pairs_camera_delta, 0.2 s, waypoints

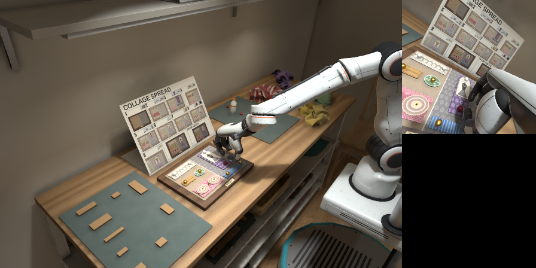R 105 98 1215, -3 84 55, -63 -44 64, 6, tips 24 47 155, 26 87 157, 9 61 104, -14 57 91, -30 56 83. Base. Camera 790, 3 -84 -54

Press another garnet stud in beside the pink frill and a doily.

position x=+30 y=-52 z=+72 rotation rx=-0.4 ry=+7.0 rz=+4.5 grip=+1 thumb thumb_x=+0 thumb_y=+0 thumb_z=+0 index index_x=-1 index_y=+0 index_z=+0 middle middle_x=+0 middle_y=+0 middle_z=+0 ring ring_x=+0 ring_y=+0 ring_z=+3 little little_x=+0 little_y=+0 little_z=+2 | base forward=+0 left=-1 turn_left=+0.0
